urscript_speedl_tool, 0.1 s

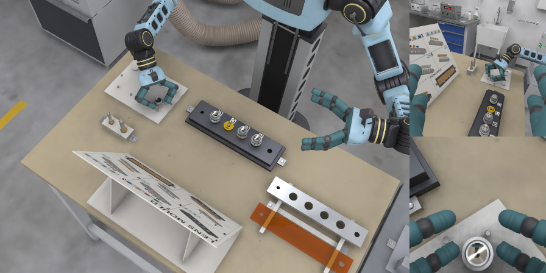R -135 1174 760, 28 70 -65, -92 0 -40, 36, tips 19 -27 111, 19 26 111, -19 26 110, -19 -26 111. L 262 882 537, -95 13 28, 26 -14 96, 112, tips 19 66 131, 19 -66 131, -19 -66 131, -19 66 131. Base. Camera 1201, 0 87 49, 100 -1 0

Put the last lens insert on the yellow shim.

speedl(in_tool([-0.010, -0.003, 0.010, 0.00, 0.00, 0.00]), a=5) # right
rq_move(207) # right
set_thumb([0.000, 0.060, 0.000]) # right
set_index([0.000, -0.060, 0.000]) # right
set_middle([0.000, -0.060, 0.000]) # right
set_ring([0.000, 0.060, 0.000]) # right
speedl(in_tool([0.000, 0.000, 0.000, 0.00, 0.00, 0.00]), a=5) # left
rq_move(0) # left
set_thumb([0.000, 0.000, 0.000]) # left
set_index([0.000, 0.000, 0.000]) # left
set_middle([0.000, 0.000, 0.000]) # left
set_ring([0.000, 0.000, 0.000]) # left
set_base([0.000, 0.000, 0.00])
